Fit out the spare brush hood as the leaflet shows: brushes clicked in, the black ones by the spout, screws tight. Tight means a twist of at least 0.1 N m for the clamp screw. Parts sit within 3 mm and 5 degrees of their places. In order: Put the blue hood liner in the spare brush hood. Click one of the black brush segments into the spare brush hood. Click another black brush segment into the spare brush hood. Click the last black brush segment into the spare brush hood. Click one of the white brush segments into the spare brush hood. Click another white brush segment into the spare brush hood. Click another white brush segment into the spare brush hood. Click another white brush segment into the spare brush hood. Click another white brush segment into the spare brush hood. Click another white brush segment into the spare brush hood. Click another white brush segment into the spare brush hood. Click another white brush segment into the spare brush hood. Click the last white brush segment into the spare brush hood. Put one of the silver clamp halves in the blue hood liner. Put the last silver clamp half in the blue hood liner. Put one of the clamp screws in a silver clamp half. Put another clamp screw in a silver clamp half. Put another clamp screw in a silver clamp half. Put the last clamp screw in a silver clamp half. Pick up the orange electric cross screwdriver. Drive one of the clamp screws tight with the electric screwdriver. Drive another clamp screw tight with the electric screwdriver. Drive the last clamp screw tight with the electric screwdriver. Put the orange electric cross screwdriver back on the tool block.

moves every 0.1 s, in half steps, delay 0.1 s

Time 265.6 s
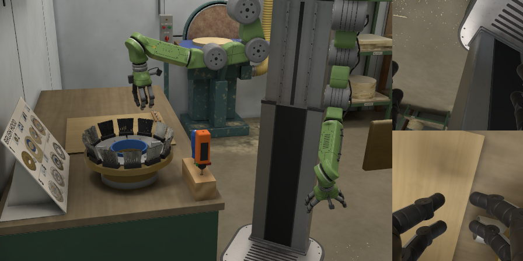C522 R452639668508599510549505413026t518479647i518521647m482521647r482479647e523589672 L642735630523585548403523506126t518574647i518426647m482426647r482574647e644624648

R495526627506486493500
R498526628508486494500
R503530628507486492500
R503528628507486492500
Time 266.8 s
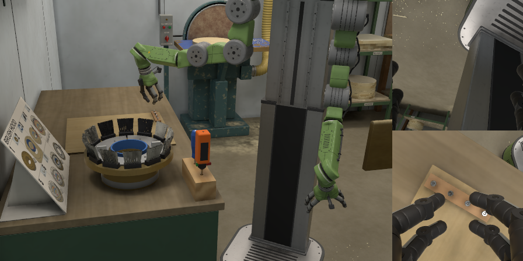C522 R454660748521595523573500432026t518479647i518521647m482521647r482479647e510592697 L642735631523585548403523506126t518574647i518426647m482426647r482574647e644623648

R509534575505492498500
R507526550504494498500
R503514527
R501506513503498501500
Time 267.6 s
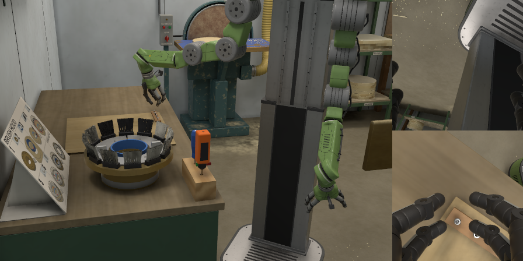C522 R456667763522594526577500436026t518479647i518521647m482521647r482479647e506593706 L642735631523585548403523506126t518574647i518426647m482426647r482574647e644623648

hold
R501498497
hold
R501498497
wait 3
R499504498t500501500i500497499m500497499r500503499
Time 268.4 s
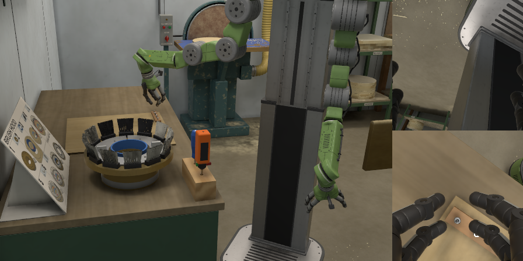C522 R456667763522594526577500436026t518479647i518521647m482521647r482479647e506593705 L642735631523585548403523506126t518574647i518426647m482426647r482574647e644623648

R499510498t500507498i500489497m500490497r500510497
R499522498t500502499i500497499m500497499r500503499
R501530497t500507498i500490497m500491497r500509497
R502528499t500498501i500504501m500504501r500497501
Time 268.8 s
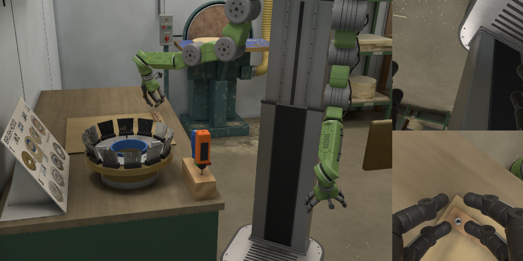C522 R456671763522594526577500436016t518483645i518515645m482515645r482484645e505594706 L642735631523585548403523506126t518574647i518426647m482426647r482574647e644623648

R502522499
R502516499i500506502m500505502r500495502
R502510499
R502504499m500501501
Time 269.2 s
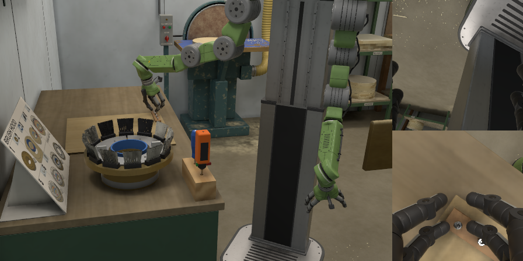C522 R455675763522594526577500436020t518482646i518518646m482518646r482482646e504595706 L642735631523585548403523506126t518574647i518426647m482426647r482574647e644623648

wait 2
Rt500504500i500495500m500496500r500504500
hold
Rt500504500i500495500m500496500r500504500
Rt500504500i500495500m500496500r500504500
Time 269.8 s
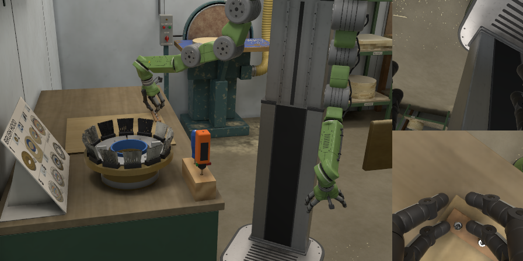C522 R455676763522594526577500436015t518484646i518515647m482516646r482484646e504595706 L642735631523585548403523506126t518574647i518426647m482426647r482574647e644623648

Rt500504500i500495500m500496500r500504500
Rt500504500i500495500m500496500r500504500
Rt500504500i500495500m500496500r500504500
Rt500504500i500495500m500500501r500502500
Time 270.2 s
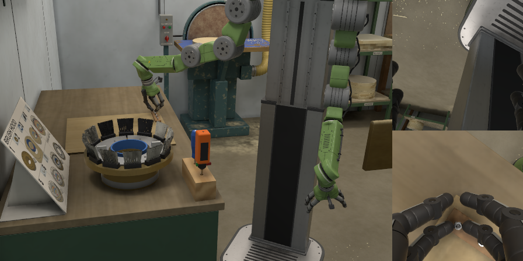C522 R455676763522594526577500436005t518489646i518510647m482513646r482488646e504595706 L642735631523585548403523506126t518574647i518426647m482426647r482574647e644623648

Rt500504500i500495500m500501500r500499500
Rt500504500r500499500
Rt500501499i500497498m500496498r500504498
Rt500502498i500495497m500494498r500506498
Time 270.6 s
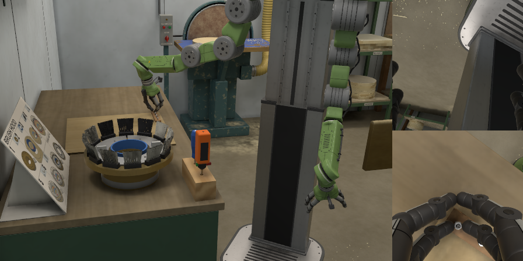C522 R455676763522594526577500436000t518493647i518506647m482513646r482488647e504595706 L642735631523585548403523506126t518574647i518426647m482426647r482574647e644623648

Rt500503498i500494497m500493498r500507498
hold
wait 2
R502498499
R502494499
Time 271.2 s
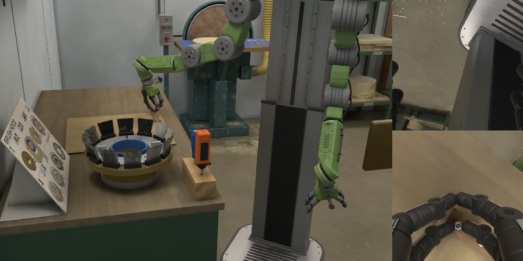C522 R455676763522594526577500436000t518493646i518505646m482512646r482489646e504595706 L642735631523585548403523506126t518574647i518426647m482426647r482574647e644623648

R500484496
R500470489501502502500
R499458472499508503500
R496450451499514503500
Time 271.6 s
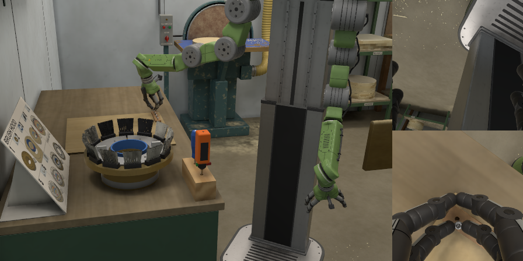C522 R455672761521594526576501435000t518493646i518505646m482512646r482489646e505595705 L642735631523585548403523506126t518574647i518426647m482426647r482574647e644623648

R492446427497522503500e506482469 Le500502500
R486446405497528503500
R483452389497532503500t500502499i500496498
R484458380495536504500
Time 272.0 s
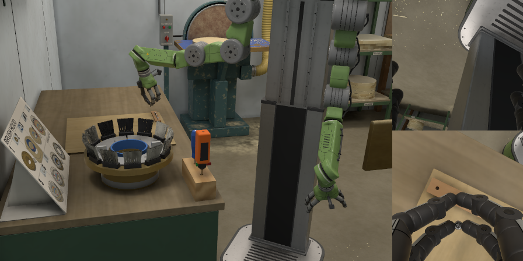C522 R453661744522595522564502424000t518493646i518505646m482512646r482489646e508593699 L642735631523585548403523506126t518574647i518426647m482426647r482574647e644623648

R484462376495538504500
R483466374495538504500
R483468374495538502500
R483468374495538502500
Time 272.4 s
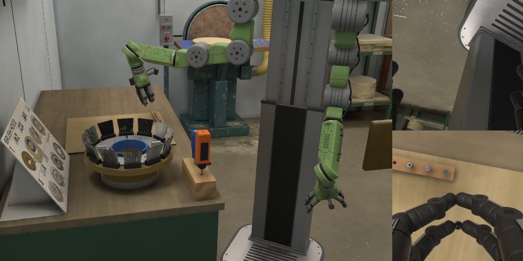C522 R449653718523596514542503409000t518492646i518505646m482512646r482489646e509591690 L642735630523585548403523506126t518574647i518426647m482426647r482574647e644623648

R483466374496538502500
R483466374496538500500
R483466374496538500500e483480466
R483468374496538500500e482466464 Le498500496
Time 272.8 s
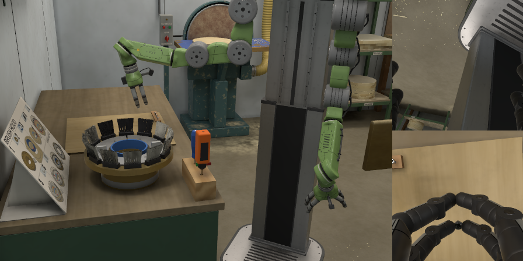C522 R445646691524597505516502401000t518492646i518505646m482512646r482489646e507590682 L642735630523585548403523506126t518574647i518426647m482426647r482574647e644623648

R485468373496538500500e480468465
R483466374495540498500e477470462 Le500502500
R483466374495540498500e474480461
R483466374497538497500e473484459
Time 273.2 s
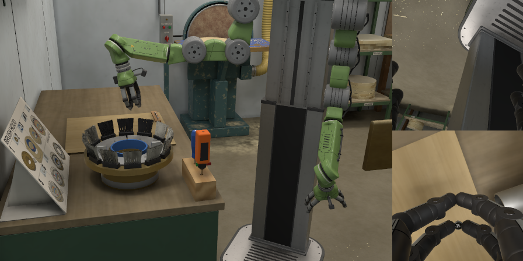C522 R441640665525597496487500401000t518492646i518505646m482512646r482489646e503583674 L642735630523585548403523506126t518574647i518426647m482426647r482574647e644623648

R485468373497538497500e470484457
R485470373496538495500e469486455
R484480376496536495500e468494453 Le498498496
R486492379496536495500e468504453 Le499494494
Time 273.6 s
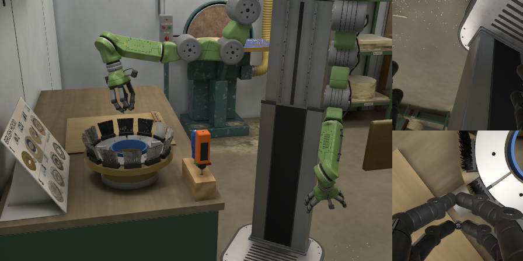C522 R437634638527596488461499408000t518492646i518505646m482512646r482489646e497580665 L642735630523585548403523506126t518574647i518426647m482426647r482574647e644624649

R487512388496534495500
R489532402496530495500
R491540425497524497500
R494542448497518499500
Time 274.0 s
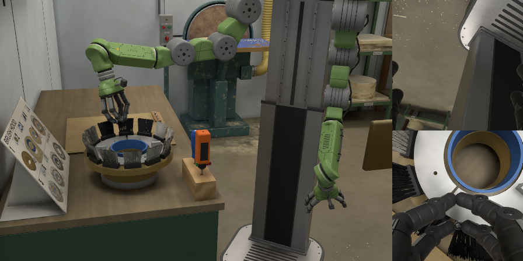C522 R434638615528594481442501419000t518492646i518505646m482512646r482489646e490582655 L642735630523585548403523506126t518574647i518426647m482426647r482574647e644623648

R498534470
R501522487496506502500
R503510497
hold
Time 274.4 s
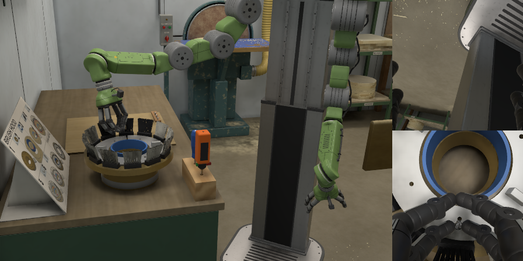C522 R433645609527594478436501423000t518492646i518505646m482512646r482489646e488585652 L642735630523585548403523506126t518574647i518426647m482426647r482574647e644623648

hold
Rt500502499
hold
hold
R503498503
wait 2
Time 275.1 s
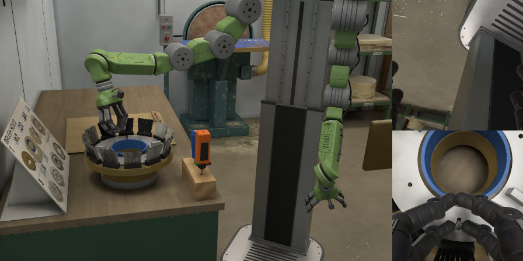C522 R433645609527594478436500423000t518492646i518505646m482512646r482489646e489586652 L642735630523585548403523506126t518574647i518426647m482426647r482574647e644623648

hold
R501506502
R500514500i500497498
R500520500
R502522499
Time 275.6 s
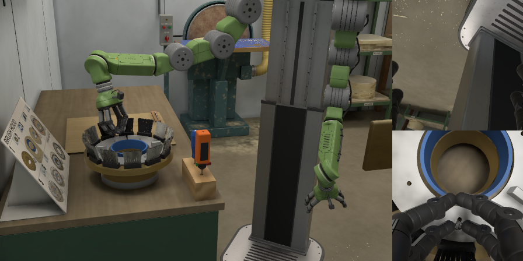C522 R433647609527594478436500423000t518492646i518505646m482512646r482489646e488586652 L642735630523585548403523506126t518574647i518426647m482426647r482574647e644623648

R503520501
R503514501
R503510501
R503506501
